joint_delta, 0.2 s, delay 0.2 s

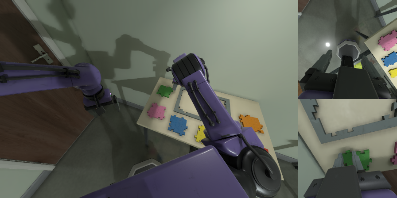R joints 111 -5 -37 68 63 -68 114, 594 -403 58, 0 0 -100, -72 69 0, 30. L joints 163 3 29 115 4 -62 51, 414 90 227, 0 0 -100, 0 -100 0, 94. Torso joints 710. Base. Camera 121 -24 638, 58 -19 -79, -31 -95 0

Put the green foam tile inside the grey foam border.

R458509507479497531492500 L501500500501500500500500 B500500500
